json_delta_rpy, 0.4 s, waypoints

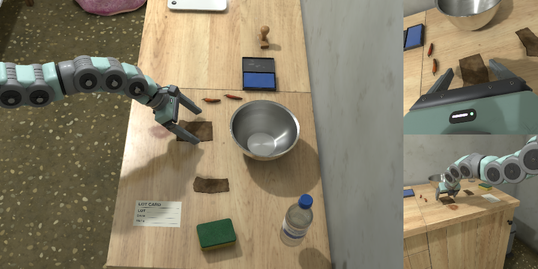R 344 -581 27, 10 -66 -74, -99 -15 0, 101. Base. Camera -468 -766 1187, 56 11 -82, 21 -98 1

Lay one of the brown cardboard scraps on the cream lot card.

{"arm": {"position": {"x": -2.6, "y": 1.6, "z": -3.3}, "rotation": {"roll": 0.1, "pitch": -0.3, "yaw": -0.4}}, "base": {"forward": 0.1, "left": 0.1, "turn_left": 0.0}}
